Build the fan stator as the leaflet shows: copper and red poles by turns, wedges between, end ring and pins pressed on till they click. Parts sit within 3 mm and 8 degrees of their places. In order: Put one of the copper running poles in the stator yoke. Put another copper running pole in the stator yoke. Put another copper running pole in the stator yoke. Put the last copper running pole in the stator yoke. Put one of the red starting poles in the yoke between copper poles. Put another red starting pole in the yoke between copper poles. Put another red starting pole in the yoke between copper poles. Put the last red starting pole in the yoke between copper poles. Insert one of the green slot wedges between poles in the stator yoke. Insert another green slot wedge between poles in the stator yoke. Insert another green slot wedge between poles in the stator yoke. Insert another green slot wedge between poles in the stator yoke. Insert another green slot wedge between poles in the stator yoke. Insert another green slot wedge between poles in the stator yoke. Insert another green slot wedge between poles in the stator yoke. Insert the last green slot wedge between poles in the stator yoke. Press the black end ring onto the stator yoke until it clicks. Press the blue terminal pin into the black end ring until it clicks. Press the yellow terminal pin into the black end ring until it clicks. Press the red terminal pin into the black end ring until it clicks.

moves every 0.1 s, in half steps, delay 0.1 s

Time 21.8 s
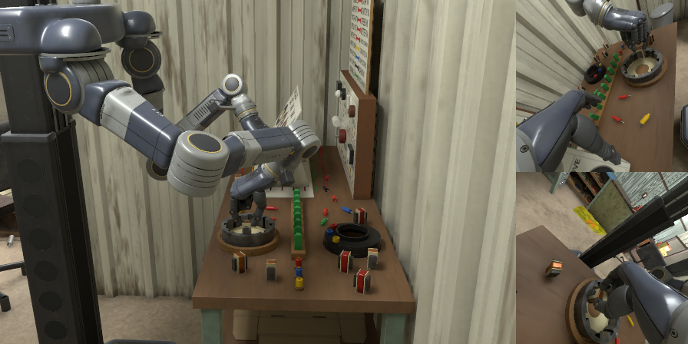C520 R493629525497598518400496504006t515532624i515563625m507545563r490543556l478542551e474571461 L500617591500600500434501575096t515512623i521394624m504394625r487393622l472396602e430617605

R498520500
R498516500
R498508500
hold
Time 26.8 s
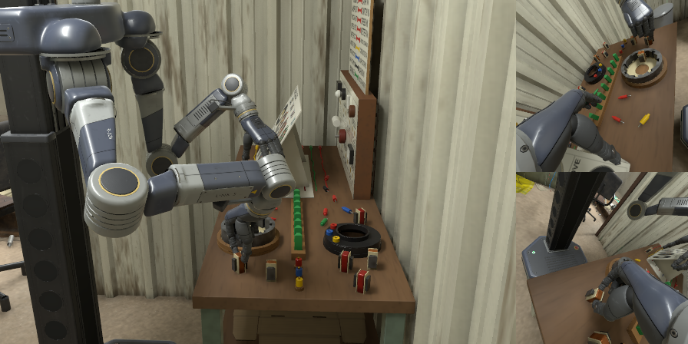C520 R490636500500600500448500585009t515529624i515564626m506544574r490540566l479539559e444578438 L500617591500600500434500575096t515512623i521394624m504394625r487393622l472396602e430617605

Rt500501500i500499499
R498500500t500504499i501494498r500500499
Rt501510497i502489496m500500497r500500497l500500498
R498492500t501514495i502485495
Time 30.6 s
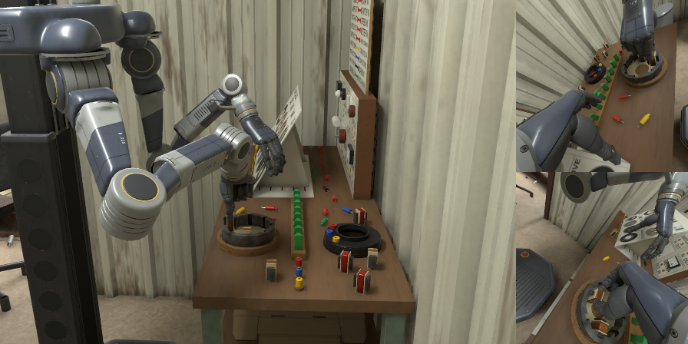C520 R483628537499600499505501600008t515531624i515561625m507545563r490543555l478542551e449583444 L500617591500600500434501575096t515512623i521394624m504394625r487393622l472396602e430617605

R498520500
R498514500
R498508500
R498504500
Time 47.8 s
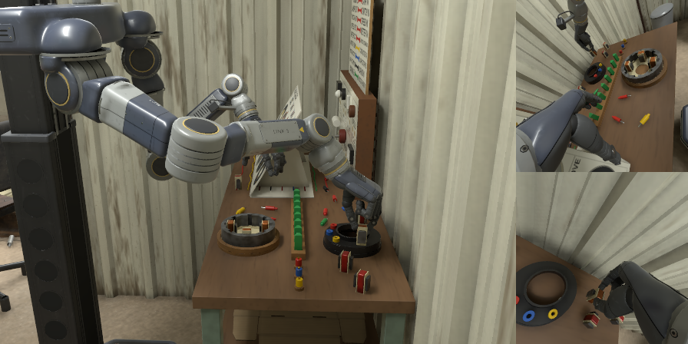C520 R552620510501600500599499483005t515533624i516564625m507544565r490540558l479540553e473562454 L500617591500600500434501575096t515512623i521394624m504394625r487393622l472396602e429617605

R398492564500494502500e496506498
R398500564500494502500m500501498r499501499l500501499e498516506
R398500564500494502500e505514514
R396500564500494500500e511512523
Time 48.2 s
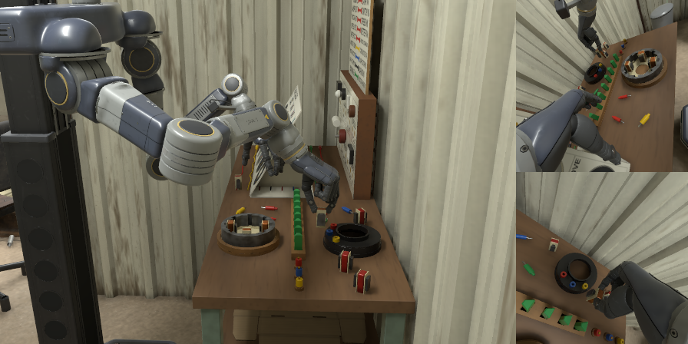C520 R530619524500600500599500487006t515533624i516564625m507544563r490541556l478541551e473565455 L500617591500600500434501575096t515512623i521394624m504394625r487393622l472396602e429617605

R398500564500494500500r500502499e514518531
R398502564500494502500e518520541
R399500562500494502500e521518549
R409502555e521518553
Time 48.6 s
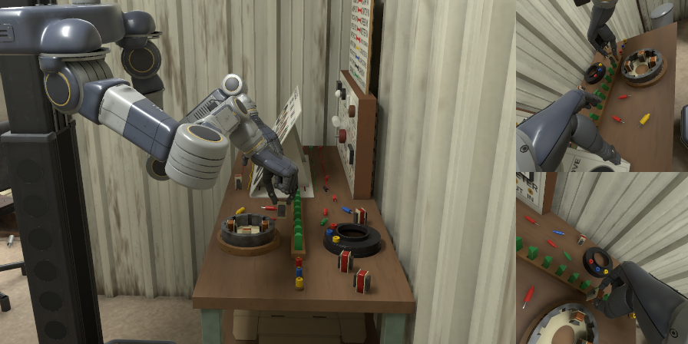C520 R511619536501600500600499491006t515533624i516564625m507545562r490543556l478542551e475567460 L500617591500600500434500575096t515512623i521394624m504394625r487393622l472396602e430617605

R423506547500496500500
R450514531
R477520513
R492514504
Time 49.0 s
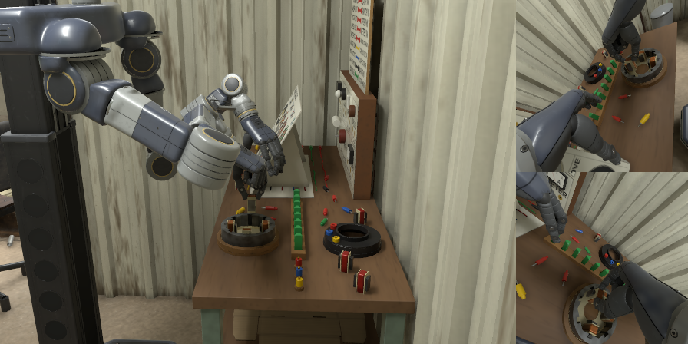C520 R494621546501600500600499494006t515533624i516564625m507545562r490543556l478542551e478573470 L500617591500600499434501575096t515512623i521394624m504394625r487393622l472396602e430617605

hold
hold
hold
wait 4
R496502500498502498500
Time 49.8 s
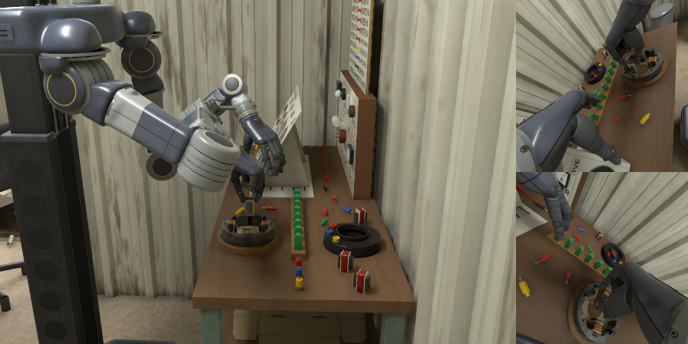C520 R494622546500600500600500494006t515533624i516564625m507545562r490543556l478542551e478573470 L500617591500600500434501575096t515512623i521394624m504394625r487393622l472396602e430617605

R494508500496504494500
R494512500
R496514502
R498512500t502513496
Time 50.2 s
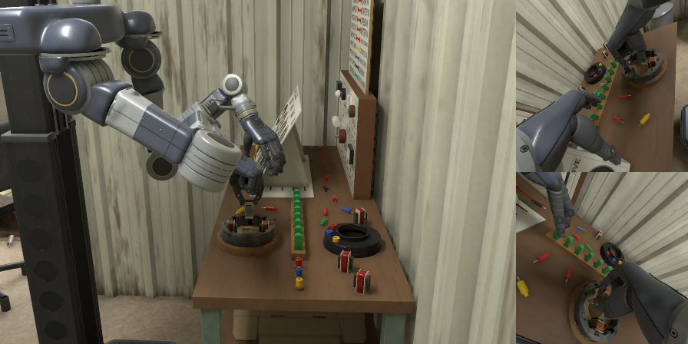C520 R494624547503600498600497492006t515533624i516564625m507545562r490543556l478542551e478574472 L500617591500600499434501575096t515512623i521394624m504394625r487393622l472396602e430617605

R498512500
R498510498
R498508498
R500504500
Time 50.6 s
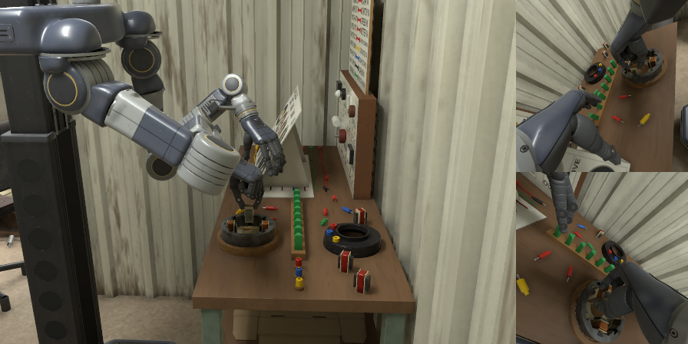C520 R494627546503600498600497492006t515533624i516564625m507545562r490543556l478542551e478575472 L500617591500600500434501575096t515512623i521394624m504394625r487393622l472396602e430617605

hold
R498500500
hold
hold
hold
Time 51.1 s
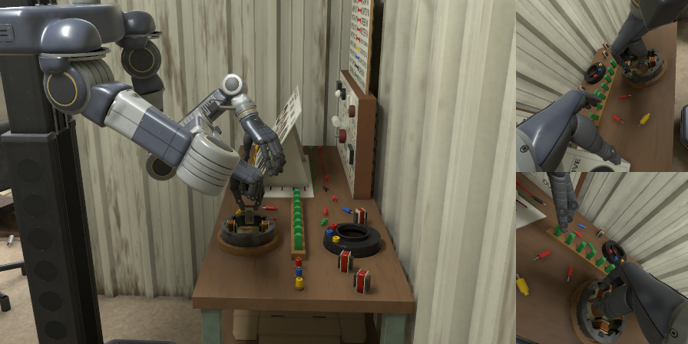C520 R494628547503600498600497492006t515533624i516564625m507545562r490543556l478542551e477575472 L500617591500600500434501575096t515512623i521394624m504394625r487393622l472396602e430617605

R498506500e502496500
R498514500
R498520500
R498520498
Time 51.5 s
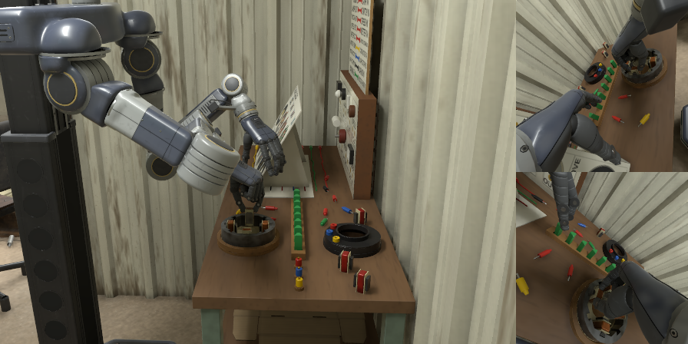C520 R494629547503600498600497492006t515533624i516564625m507545562r490543556l478542551e478575472 L500617591500600500434501575096t515512623i521394624m504394625r487393622l472396602e430617605

R498514498
R498508500
hold
R498500500
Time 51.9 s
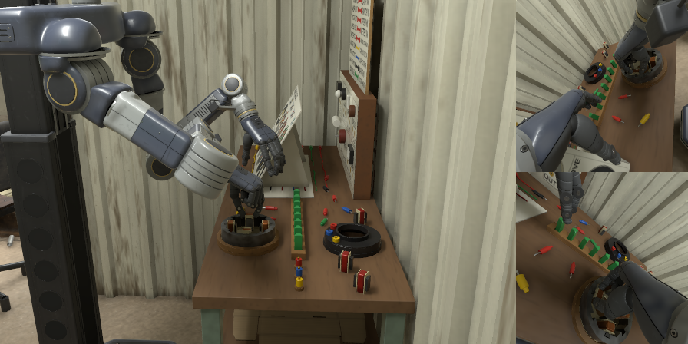C520 R494633547503600498600497492006t515533624i516564625m507545562r490543556l478542551e477577472 L500617591500600500434501575096t515512623i521394624m504394625r487393622l472396602e430617605

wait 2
Rt501507498i500493498
Rt501500500i500499500
Rt500498500i500502500
Rt500497500i501503500
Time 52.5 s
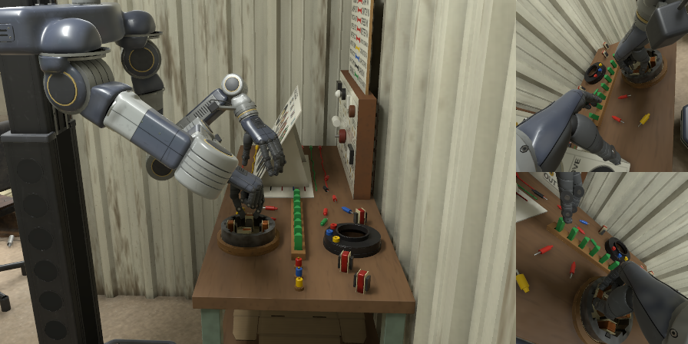C520 R494633547503600498600497492007t516533624i515565625m507545562r490543556l478542551e477577472 L500617591500600500434501575096t515512623i521394624m504394625r487393622l472396602e430617605

hold
Rt500499500
Rt500497500i499499500m500499505r500499502l500499501
Rm500499506r500498506l500498505
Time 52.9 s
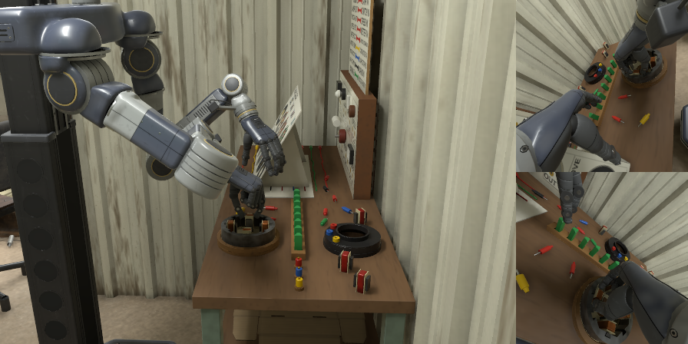C520 R494633547503600498600497492011t515530624i516567625m507544563r490543556l478541551e477577472 L500617591500600500434501575096t515512623i521394624m504394625r487393622l472396602e430617605

R498492500t500497500i499499500m500500506r500498504
R500478498t500497500m500500502
R509470489500492500500m500500502r500500502l501499502
R529476474500480500500m500500502r500501503l501499502e497460446
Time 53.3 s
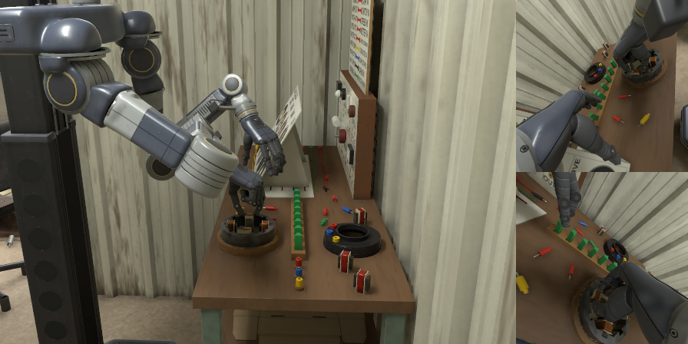C520 R494630546503600498600497493013t515527624i515567625m507544568r490541560l478540556e477576472 L500617591500600499434501575096t515512623i521394624m504394625r487393622l472396602e430617605

R553486453500464502500m500501503r500500503l501499502e481442413
R574494434500450502500m500500502e461428388
R586498423502442502500m499500502r500500502l500500502e450418391
R587500419502438502500m499500502r500500502e455404414
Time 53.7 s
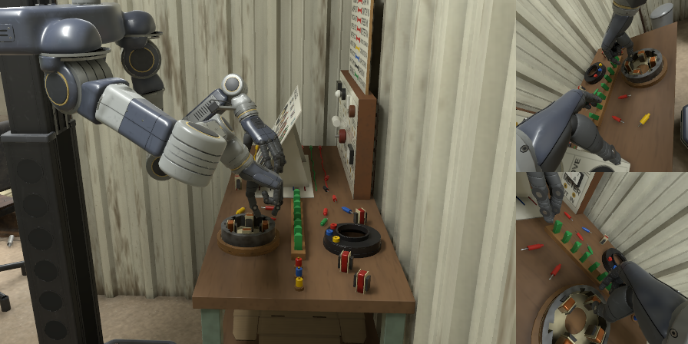C520 R510628533501600499596499529014t515526624i515567625m507544571r490541564l479538558e470560450 L500617591500600499434501575096t515512623i521394624m504394625r487393622l472396602e430617605

R578498429502446500500m500500502
R561494448502460500500m500500502r500499501
R548496461502470500500r500499501
R542496465500474500500e504454504 Le500500500
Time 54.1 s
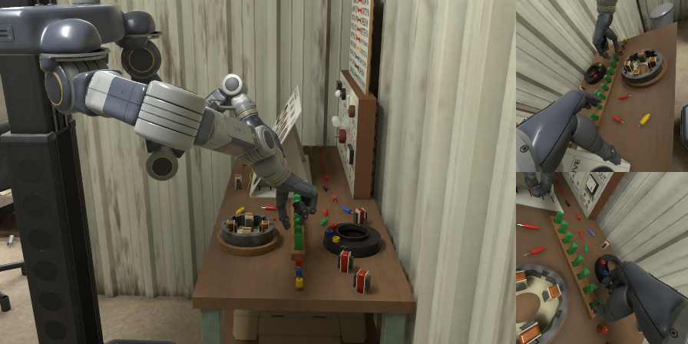C520 R522628522501600500583500556014t515526624i515567625m506544574r490541565l478538559e467546443 L500617591500600500434501575096t515512623i521394624m504394625r487393622l472396602e430617605

R542496463500474500500e500486500 Le500500502
R542498463500472500500e491522490
R542498465500472500500e483564487
R540498466500470500500e483582491 Le504498500
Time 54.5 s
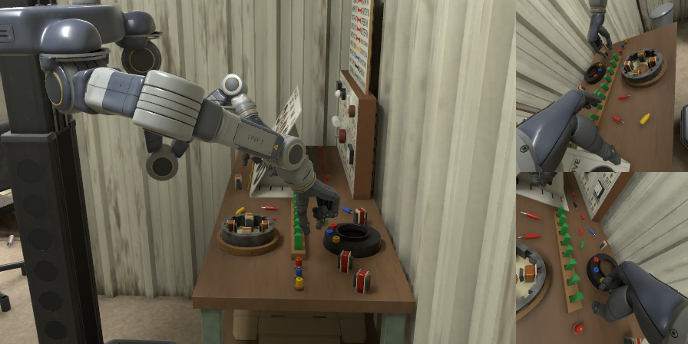C520 R532627514500600500570500571014t515526624i515567625m506544574r490540566l478538559e467542443 L500617591500600500434501575096t515512623i521394624m504394625r487393622l472396602e430617605

R538500464500470500500e488582503
R548500457500466500500
R561498448498458500500
R548504459500464500500
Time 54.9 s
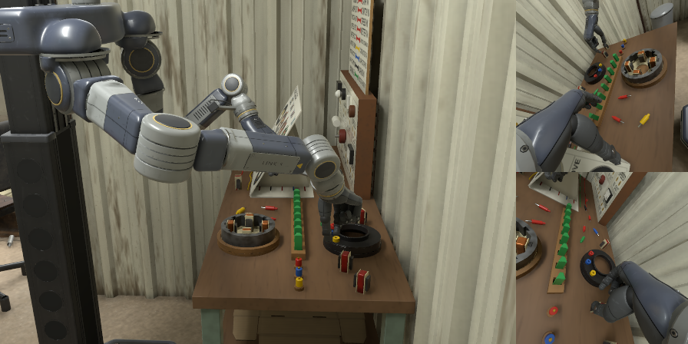C520 R543627504500600500551500586014t515526624i515567625m506544574r490540566l478538559e465558443 L500617591500600500434501575096t515512623i521394624m504394625r487393622l472396602e430617605

R525508479500480500500
R508506492
R500500498498498498500
hold
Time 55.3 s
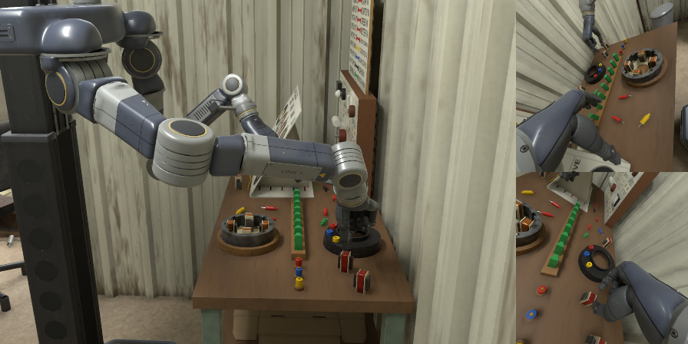C520 R548629500499600500539500592014t515526624i515567625m506544574r490540566l478538559e470562450 L500617591500600500434500575096t515512623i521394624m504394625r487393622l472396602e430617605

hold
hold
R500508500t500498500i500503500
R500516498500498500500
R498524500
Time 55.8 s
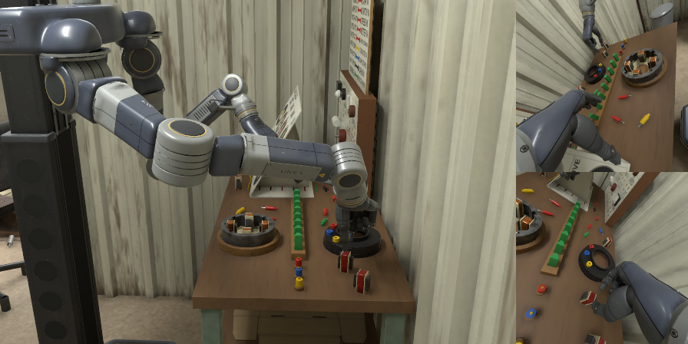C520 R548629500500600500539500592014t515526624i515567625m506544574r490540566l478538559e470563450 L500617591500600500434500575096t515512623i521394624m504394625r487393622l472396602e430617605

R498526500
R498522500
R498516500
hold
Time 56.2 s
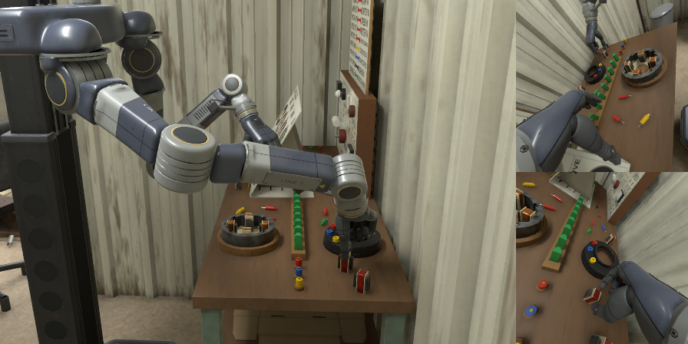C520 R548635500500600500538500592017t515524624i515569625m506544574r490540566l478538559e470566452 L500617591500600500434500575096t515512623i521394624m504394625r487393622l472396602e430617605

hold
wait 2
Rt500504500i500497500
Rt500505500i500496500
hold
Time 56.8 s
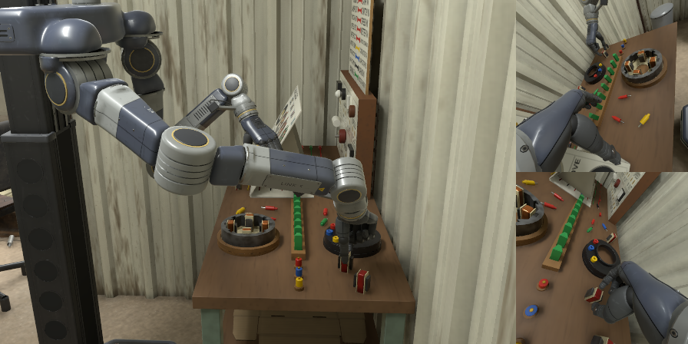C520 R548636500500600500538500592016t515525624i515569625m506544574r490540566l478538559e470567452 L500617591500600500434500575096t515512623i521394624m504394625r487393622l472396602e430617605

Rt500504500i500496500
Rt500503500i500496500
Rt500503500i500496500
Rt500499500i499500500
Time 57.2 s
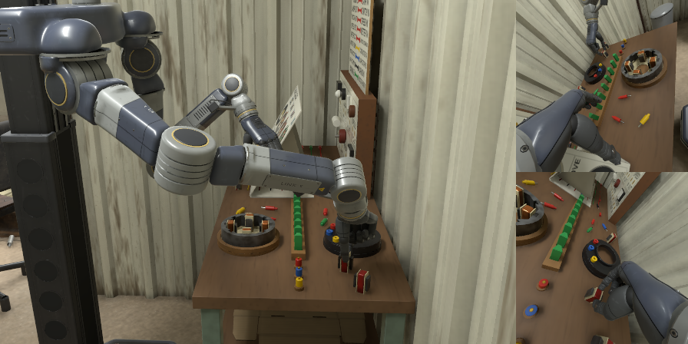C520 R548636500500600500538500592009t515530624i516564625m506544574r490540566l478538559e470567452 L500617591500600500434500575096t515512623i521394624m504394625r487393622l472396602e430617605

Rt500505499i500495499m500500499r500500499
Rt501510497i502490497m500500497r500500497l501501498
Rt501514496i502486496
Rm500500497r500500497l501501497
Rt501513496i502486496m500500497r500500497
Rm500500497l500500498
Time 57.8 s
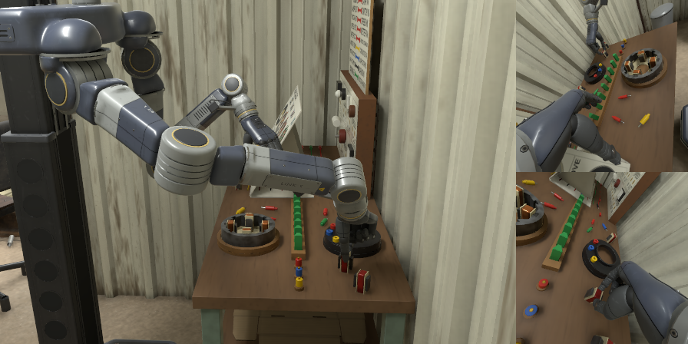C520 R548636500500600500538500592007t515532624i515562625m506544571r490540563l479539557e470567452 L500617591500600500434500575096t515512623i521394624m504394625r487393622l472396602e430617605

R498484502m500500497r500500497l500500498
R494468504m500500497l500500498e499478490
R479442511500506500500m500500497r500501497l500501498e488466471
R457426523500512500500e473456453
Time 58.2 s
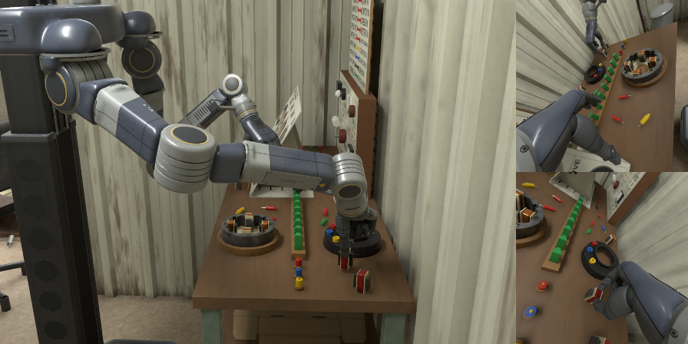C520 R548633500500600500538500592007t515532624i516562625m506544567r490540560l479540554e470564451 L500617591500600500434500575096t515512623i521394624m504394625r487393622l472396602e430617605

R432432538500518500500m500500497r500501498l500501498e463450446
R411452553500524500500e461444450
R399476560500526500500e464448460
R395492562502528500500m500501499r499501499l500501499e479444477
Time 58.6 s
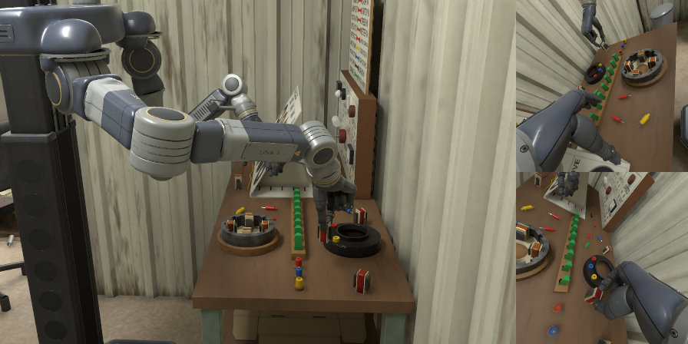C520 R532619509501600499552501585007t515532624i516562625m506544564r490541557l478541552e460550438 L500617591500600500434501575096t515512623i521394624m504394625r487393622l472396602e429617605

R397498562502528502500e489448487
R399500560500526504500e494488494 Le506502502
R409502555500524504500r500501499e496526498
R425504546502522500500e498540502
